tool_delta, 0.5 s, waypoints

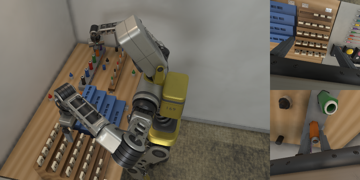R -286 1070 1368, -8 97 24, -95 0 -33, 23. L -238 798 513, 0 100 0, -26 0 -97, 110. Base. Camera 1159, 0 74 67, 100 0 0

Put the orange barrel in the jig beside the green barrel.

R500500500500500500521 L500500500 B500500500
